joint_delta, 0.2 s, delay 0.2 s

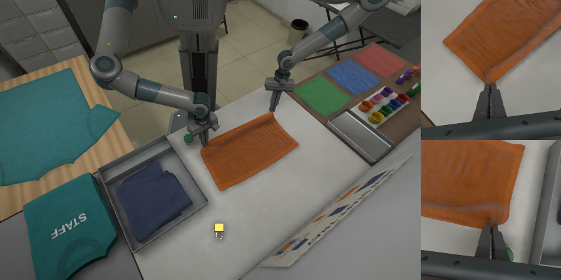R joints 73 5 -106 91 -112 70 -125, 527 89 857, 7 5 -100, 60 -80 0, 5. L joints -66 102 4 139 -164 48 -89, 303 426 874, 26 -1 -97, -1 -100 0, 4. Torso joints 840. Base. Camera 1031 145 1715, -52 -3 -85, -7 100 1

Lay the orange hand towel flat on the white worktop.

R501499500500500501499495 L499500502500502501499499 T465 B500500500
